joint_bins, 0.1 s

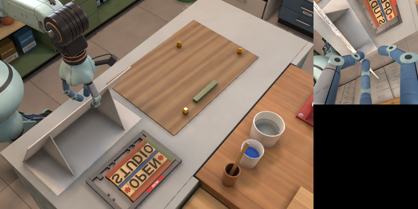R joints 108 48 34 7 100 64, -183 -610 363, 0 0 -100, -99 -16 0, 24, tips 0 -12 146, 31 18 146, -10 6 146. Torso joints 280. Base. Camera -677 -1027 1116, 57 23 -79, 39 -92 1

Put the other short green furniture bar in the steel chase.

128 126 131 128 127 128 43 128 128 128 128 128 128 128 128 128 128 146 135 128
